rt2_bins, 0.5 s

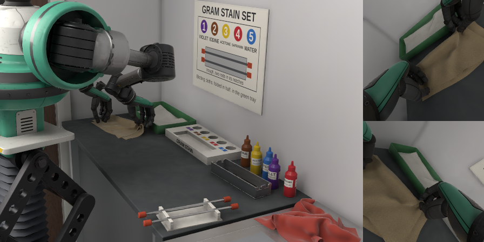R 521 121 878, 14 -2 -99, 99 10 14, 0, tips 18 49 120, 24 60 125, 4 53 124, -12 52 122, -27 54 109. L 484 305 866, -5 1 -100, -98 22 5, 12, tips 15 -33 125, 21 -60 125, 4 -60 125, -13 -61 122, -28 -63 109. Base. Camera -574 -1107 1422, 70 65 -31, 69 -73 1

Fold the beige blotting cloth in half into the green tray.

0 128 128 128 128 128 128 255 128 128 128 128 128 128 128 128 128 128 128 128 128 128 128 124 127 127 127 129 132 223 128 128 128 128 128 128 128 128 128 128 128 128 128 128 128 128 128 128
